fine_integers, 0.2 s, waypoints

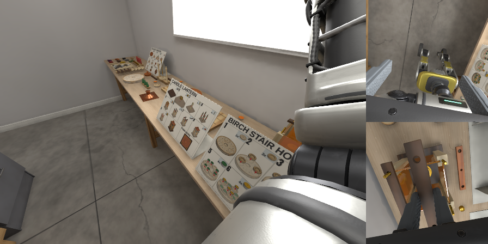R 90 -637 1088, 0 0 -100, 0 100 0, 21. L 305 152 1414, 0 0 -100, 0 -100 0, 110. Base. Head -35 40. Camera 110 -49 1372, 63 -44 -64, -57 -82 0
9014,-63719,108779,-71,31402,10,2127,30498,15170,141426,-31403,-8,14,11000,0,0,0,-6090,6964

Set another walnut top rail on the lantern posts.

10329,-61329,107579,-63,31541,-40,0,30525,15225,141412,-31408,-6,19,11000,15,0,1,-6082,6962
